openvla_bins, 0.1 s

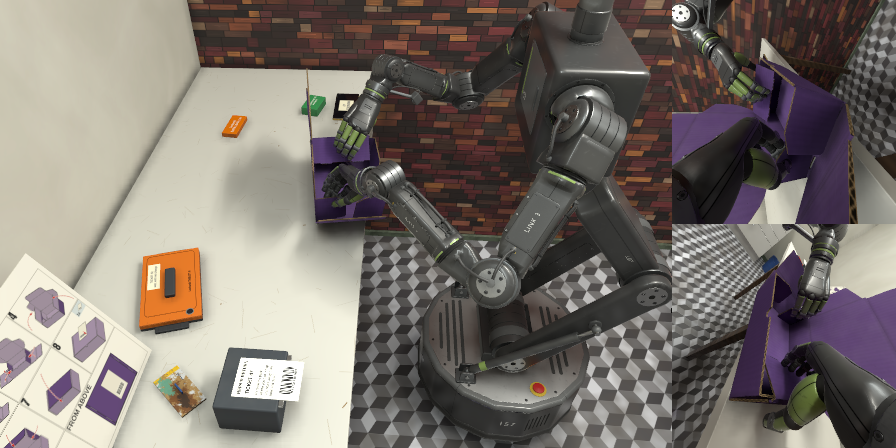R 45 -204 1472, -36 65 67, -30 60 -74, 73, tips 15 0 124, 22 88 125, 4 88 125, -12 87 122, -27 88 110. L 0 -52 1316, -62 53 58, -8 69 -72, 0, tips 14 -43 121, 21 -57 125, 5 -53 124, -12 -50 121, -28 -52 109. Base. Camera 1711, -2 -73 -68

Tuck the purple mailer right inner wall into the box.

123 128 128 126 113 127 168 128 131 128 128 126 128 128 127 128 128 127 128 128 127 128 128 128 128 128 128 128 0 128 128 128 128 128 128 128 128 128 128 128 128 128 128 128 128 128 128
